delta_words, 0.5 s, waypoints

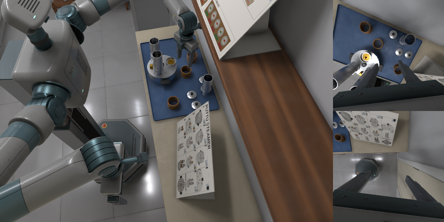R -163 735 141, 0 100 0, 1 0 -100, 128. L 65 945 806, -1 100 0, 66 1 -75, 73. Base. Camera 1209, -3 88 47, 100 4 0

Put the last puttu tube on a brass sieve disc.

R right 0 L right 138 down 69 near 40 tipaway 0 B500500500
